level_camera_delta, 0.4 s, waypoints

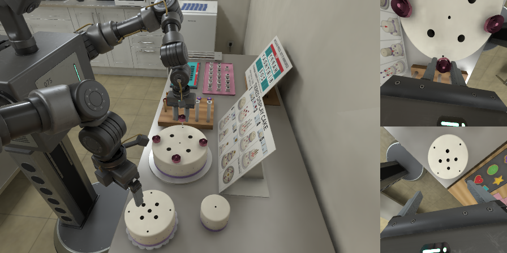R -180 535 349, 0 100 0, 82 0 -58, 110. L -34 624 762, 0 100 0, -98 0 17, 33. Base. Camera 1579, 0 66 75, 100 0 0

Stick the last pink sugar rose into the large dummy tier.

R500500500500499500500 L501524501500500500498 B500500500
